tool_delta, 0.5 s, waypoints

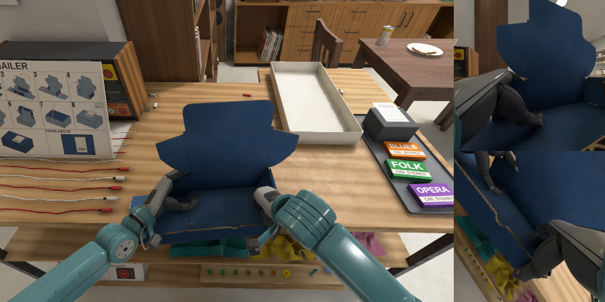R 95 517 268, 8 100 3, -26 0 96, 71, tips 15 4 124, 21 90 125, 4 91 126. L -93 522 360, 76 50 41, 9 55 -83, 57, tips 16 -12 122, 21 -84 125, 4 -85 126. Base. Head 0 46. Camera 554, 0 72 70, 100 0 0

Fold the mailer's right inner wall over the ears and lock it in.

R477501510498508433501t500500500i500500500m499501500 L495505505499499500502t492503499i500503500m500500500 B500500500 E500500
